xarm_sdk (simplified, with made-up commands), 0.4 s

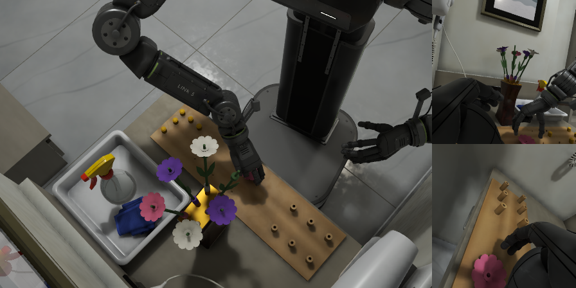R 341 11 800, 0 0 -100, 51 86 0, 66, tips 13 0 105, 19 78 105, 5 79 105, -8 34 55, -18 33 50. L 196 201 925, 15 -87 -47, -91 6 -40, 81, tips 13 11 103, 17 -89 104, 3 -90 106, -11 -90 102, -24 -88 86. Base. Camera 687 201 1912, -29 -25 -92, -52 85 -6
right.set_servo_cartesian([341.3, 11.4, 799.8, -180.0, 0.1, 149.4])
right.set_gripper_position(700)
right.move_thumb(12.5, -0.4, 104.5)
right.move_index(19.5, 78.5, 105.2)
right.move_middle(5.0, 78.7, 105.5)
right.move_ring(-8.1, 33.9, 55.5)
right.move_little(-17.9, 32.8, 50.5)
left.set_servo_cartesian([196.3, 200.6, 925.2, -139.5, -52.0, -127.7])
left.set_gripper_position(850)
left.move_thumb(12.5, 10.6, 102.9)
left.move_index(17.4, -89.0, 104.3)
left.move_middle(2.9, -90.0, 105.5)
left.move_ring(-10.8, -89.7, 102.5)
left.move_little(-23.5, -88.0, 85.7)
base.move(0.0, 0.0, 0.0)

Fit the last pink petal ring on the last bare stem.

right.set_servo_cartesian([341.4, 11.7, 779.1, -180.0, 0.1, 149.5])
right.move_thumb(12.4, -0.3, 104.6)
right.move_index(19.3, 79.0, 105.2)
right.move_middle(5.0, 78.9, 105.5)
right.move_ring(-8.1, 33.5, 54.9)
right.move_little(-17.7, 32.8, 50.6)
left.set_servo_cartesian([196.4, 200.5, 925.1, -139.5, -52.1, -127.6])
left.move_thumb(12.6, 11.3, 102.8)
left.move_index(17.3, -89.2, 104.2)
left.move_middle(2.9, -90.2, 105.5)
left.move_little(-23.6, -87.9, 85.9)
base.move(-0.2, -0.2, 0.0)
